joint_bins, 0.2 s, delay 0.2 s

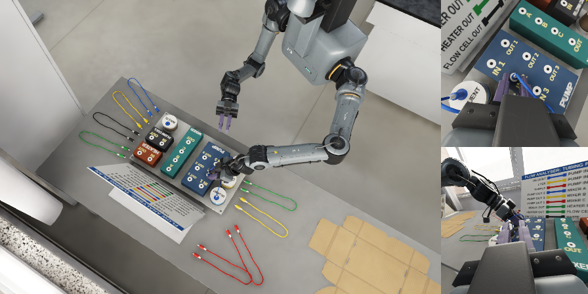R joints 15 -4 -19 111 -32 -31 19, 566 80 924, 69 72 1, 72 -69 0, 20. L joints 94 40 -96 74 -50 9 85, 702 197 832, 43 -42 -80, -69 -72 0, 24. Torso joints 217. Base. Camera 1021 625 2249, -27 -33 -91, -83 56 4

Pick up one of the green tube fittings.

128 129 122 129 134 127 116 54 135 134 132 135 119 129 130 57 128 128 128 128
